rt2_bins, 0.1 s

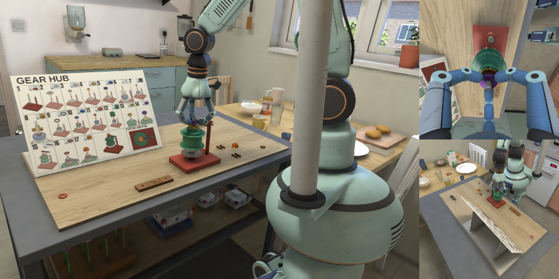R 322 123 159, 1 0 -100, -85 53 -1, 24, tips 0 -21 131, 17 9 132, -18 10 132. Base. Camera -295 715 466, 62 -68 -39, -71 -70 8

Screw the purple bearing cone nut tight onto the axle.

0 128 128 127 128 128 128 239 128 128 128 128 128 128 128 128 128 128 128 128
